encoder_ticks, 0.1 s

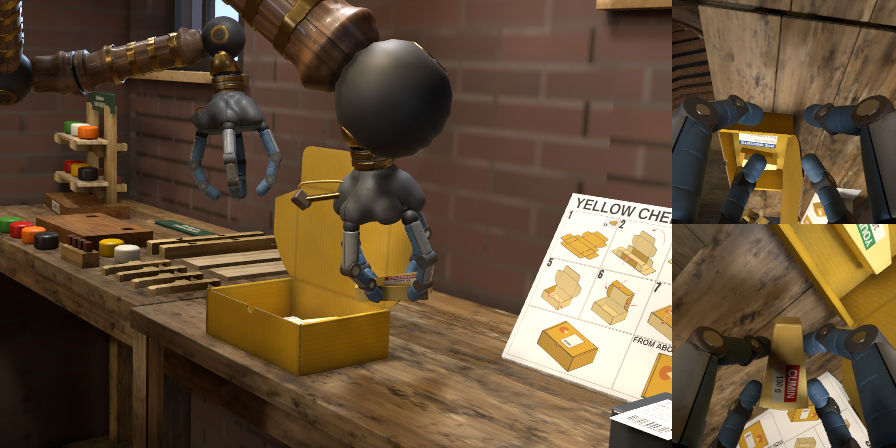R joints 58 54 -110 121 38 -85 54, 558 -136 150, 24 5 -97, 94 23 24, 57, tips 0 -31 178, 37 1 178, 2 46 178, -47 -1 177. L joints -93 -51 85 121 63 -97 -87, 521 350 227, 4 -20 -98, 49 85 -16, 65, tips 0 42 179, 43 0 178, 0 -43 178, -43 0 179. Torso joints 543. Base. Camera -165 -1270 452, 48 86 -16, 88 -48 4
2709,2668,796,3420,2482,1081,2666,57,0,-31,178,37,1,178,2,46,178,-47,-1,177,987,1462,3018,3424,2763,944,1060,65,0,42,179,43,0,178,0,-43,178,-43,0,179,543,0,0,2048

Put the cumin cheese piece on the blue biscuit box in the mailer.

2661,2665,774,3438,2474,1078,2649,42,0,-25,175,28,-7,174,-2,39,176,-42,4,175,986,1462,3019,3424,2763,944,1060,66,0,43,178,43,0,179,0,-43,178,-43,0,179,542,0,0,2048
